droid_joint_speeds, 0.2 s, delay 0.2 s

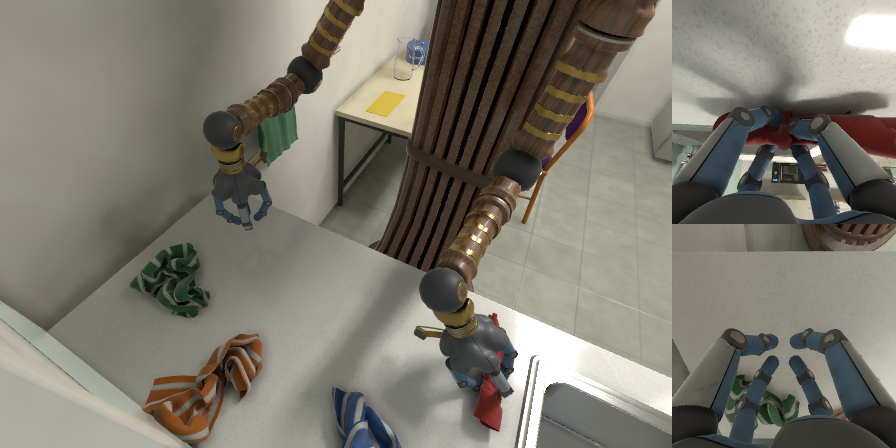R joints -103 -31 92 103 31 -102 -34, 574 -343 998, 0 0 -100, 60 80 0, 30, tips 0 -25 179, 25 0 178, 0 25 179, -25 0 178. L joints -55 6 57 92 -41 -98 51, 543 374 938, -8 58 -81, -57 -69 -44, 10, tips 0 9 177, 19 4 178, -3 -21 178, -17 -3 177. Torso joints 636. Camera 936 250 1701, -53 -40 -75, -61 79 0

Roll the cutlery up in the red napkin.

[0.00, 0.00, 0.00, 0.00, 0.00, 0.00, 0.00, 0.84, 0.000, 0.000, 0.000, 0.000, 0.000, 0.000, 0.000, 0.000, 0.000, 0.000, 0.000, 0.000, 0.08, 0.01, 0.07, 0.10, 0.32, -0.03, -0.17, 1.00, 0.000, 0.000, 0.000, 0.000, 0.000, 0.000, 0.000, 0.000, 0.000, 0.000, 0.000, 0.000, 0.000]
